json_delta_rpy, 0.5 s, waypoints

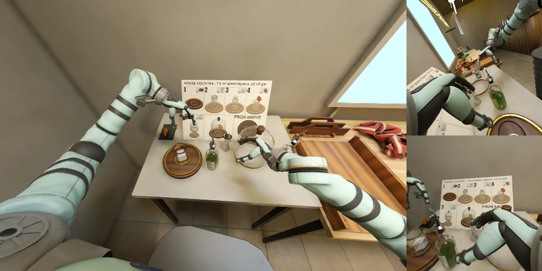R 420 -41 171, 6 76 -65, 100 -4 4, 67, tips 13 0 105, 18 79 106, 3 79 105. L 471 177 206, -31 -27 -91, -30 94 -18, 44, tips 13 0 105, 13 -77 105, 5 -37 63. Base. Head 13 43. Camera 120 19 565, 65 16 -74, 22 -98 -2

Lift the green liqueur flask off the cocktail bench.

{"right": {"position": {"x": -3.0, "y": 40.0, "z": -66.8}, "rotation": {"roll": 25.6, "pitch": 0.2, "yaw": -3.3}, "grip": 1.00, "thumb": {"thumb_x": -0.1, "thumb_y": -8.0, "thumb_z": -1.0}, "index": {"index_x": 0.0, "index_y": 7.3, "index_z": -1.0}, "middle": {"middle_x": 0.0, "middle_y": 7.7, "middle_z": 0.0}}, "left": {"position": {"x": 75.4, "y": -69.8, "z": 8.7}, "rotation": {"roll": -1.5, "pitch": 19.1, "yaw": 15.7}, "grip": 0.41, "thumb": {"thumb_x": 0.0, "thumb_y": -6.7, "thumb_z": 0.0}, "index": {"index_x": 0.0, "index_y": 8.9, "index_z": 0.0}, "middle": {"middle_x": 0.0, "middle_y": 0.3, "middle_z": 0.0}}, "head": {"pan": -0.1, "tilt": 0.0}}
